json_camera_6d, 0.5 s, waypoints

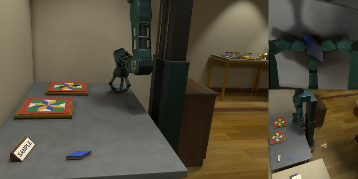R -88 8 1496, -7 96 27, -12 26 -96, 34, tips 0 -25 136, 22 13 136, -22 13 136. Base. Camera 419, 7 -96 -27
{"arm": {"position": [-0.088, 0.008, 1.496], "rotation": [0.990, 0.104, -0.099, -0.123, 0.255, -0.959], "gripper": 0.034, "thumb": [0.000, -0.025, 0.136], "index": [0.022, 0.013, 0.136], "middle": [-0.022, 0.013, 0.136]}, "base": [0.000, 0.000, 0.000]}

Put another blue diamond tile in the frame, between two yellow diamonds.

{"arm": {"position": [-0.087, -0.004, 1.492], "rotation": [0.990, 0.104, -0.099, -0.123, 0.255, -0.959], "gripper": 0.018, "thumb": [0.000, -0.021, 0.134], "index": [0.015, 0.009, 0.133], "middle": [-0.016, 0.010, 0.133]}, "base": [0.000, 0.000, 0.000]}
